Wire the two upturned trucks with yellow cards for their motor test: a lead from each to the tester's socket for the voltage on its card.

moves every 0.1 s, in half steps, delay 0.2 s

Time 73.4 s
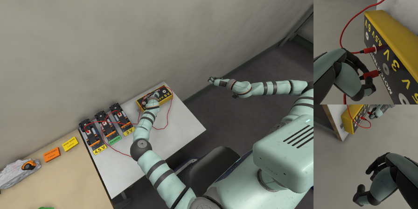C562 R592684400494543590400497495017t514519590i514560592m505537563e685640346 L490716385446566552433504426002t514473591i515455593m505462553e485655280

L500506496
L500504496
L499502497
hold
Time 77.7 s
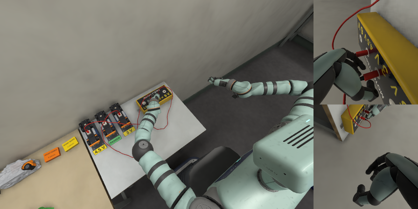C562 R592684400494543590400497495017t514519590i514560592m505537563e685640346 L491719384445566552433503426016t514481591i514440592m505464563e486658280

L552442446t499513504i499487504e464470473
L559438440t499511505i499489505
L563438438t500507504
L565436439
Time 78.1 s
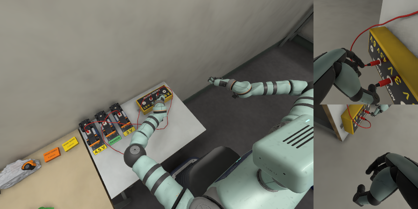C562 R592684400494543590400497495017t514519590i514560592m505537563e685640346 L501709375445566552433503426031t513490593i513430594m505463562e479654274

L563438438
L558444444e493470496
L547454452
L533466465
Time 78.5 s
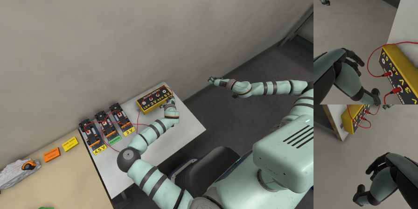C562 R592684400494543590400497495017t514519590i514560592m505537563e685640346 L515696361445566552433503426038t513495596i513426597m505464562e474649270

L520478479
hold
L502496496
hold
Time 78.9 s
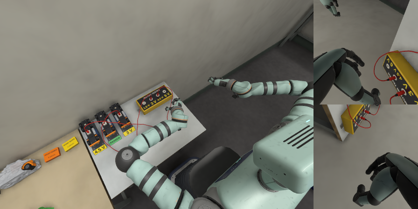C562 R592684400494543590400497495017t514519590i514560592m505537563e685640346 L521690355445566552433503426038t513495596i513426597m505464562e474645270

hold
hold
hold
hold
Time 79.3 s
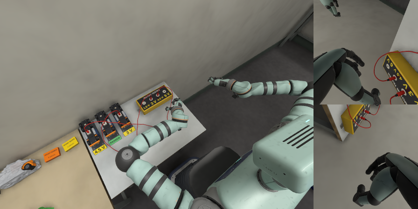C562 R592684400494543590400497495017t514519590i514560592m505537563e685640346 L521690355445566552433503426038t513495596i513426597m505464562e474644270

hold
hold
hold
hold
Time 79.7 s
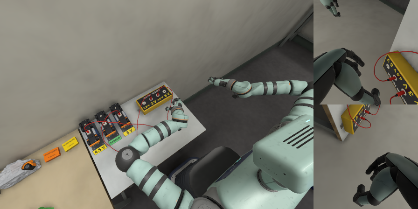C562 R592684400494543590400497495017t514519590i514560592m505537563e685640346 L521690355445566552433503426038t513495596i513426597m505464562e474644270

done
